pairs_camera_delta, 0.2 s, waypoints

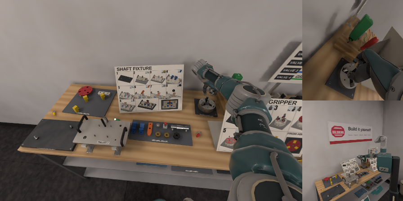R 377 -44 802, 4 70 71, 99 7 -13, 13, tips 15 27 124, 15 67 125, 7 44 72, -10 39 64, -21 39 58. Base. Head -20 47. Camera 664, 0 -68 -73

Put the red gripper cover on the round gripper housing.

position x=+0 y=-9 z=-10 rotation rx=-0.1 ry=+0.0 rz=+0.0 grip=+1 thumb thumb_x=+0 thumb_y=+0 thumb_z=+0 index index_x=+0 index_y=+0 index_z=+0 middle middle_x=+0 middle_y=+0 middle_z=+0 ring ring_x=+0 ring_y=+1 ring_z=+2 little little_x=+1 little_y=+0 little_z=+1 | base forward=+0 left=+0 turn_left=+0.0
